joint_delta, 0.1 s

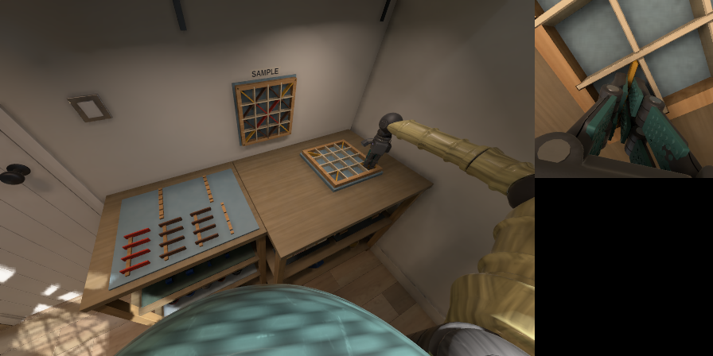R joints 87 65 86 77 91 84 -51, 791 -620 849, -1 1 -100, 89 -46 -2, 5. Torso joints 605. Base. Camera 132 -10 1457, 71 -8 -70, -11 -99 0

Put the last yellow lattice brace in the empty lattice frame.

R498499499498501499498495 B500500500
